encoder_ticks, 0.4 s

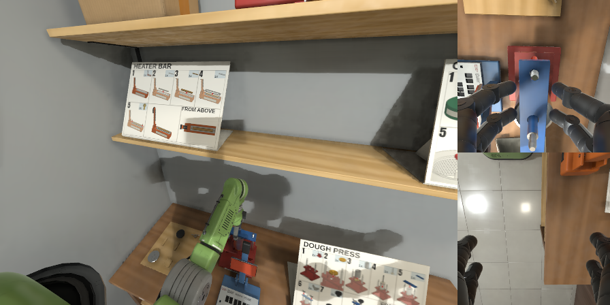R joints 70 -18 84 49 115 154 43, 219 -582 233, 0 0 -100, 100 3 0, 126, tips 18 -74 147, 18 74 147, -18 74 147, -18 -74 147. L joints -7 -3 73 41 123 144 -49, 539 142 215, 0 0 -100, 100 2 0, 40, tips 18 28 147, 18 -28 146, -18 -28 147, -18 28 146. Torso joints 759. Base. Camera 119 27 872, 82 28 -49, 32 -95 0
2848,1842,3005,2605,3358,3795,2537,126,18,-74,147,18,74,147,-18,74,147,-18,-74,147,1970,2017,2874,2514,3450,3683,1490,40,18,28,147,18,-28,146,-18,-28,147,-18,28,146,759,0,0,2048

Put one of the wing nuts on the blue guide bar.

2848,1841,3005,2605,3358,3795,2537,126,18,-74,147,18,74,147,-18,74,147,-18,-74,147,1971,2015,2885,2508,3443,3691,1483,43,18,29,147,18,-30,146,-18,-30,147,-18,29,146,759,0,0,2048
